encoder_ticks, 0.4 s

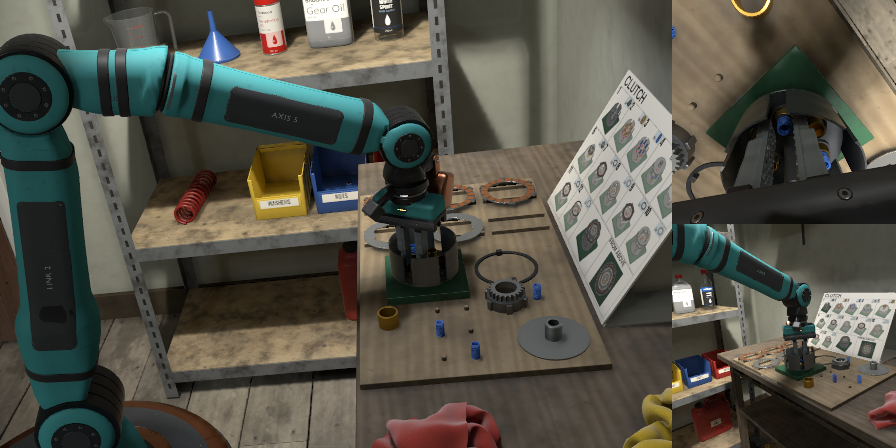R joints 2 5 109 0 66 -49, 677 -25 77, 0 0 -100, -73 69 0, 18. Camera 402 -1146 793, 12 87 -48, 97 -20 -13
2074,2103,3294,2047,2794,1494,18

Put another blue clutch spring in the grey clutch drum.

2125,2101,3240,2047,2850,1442,18
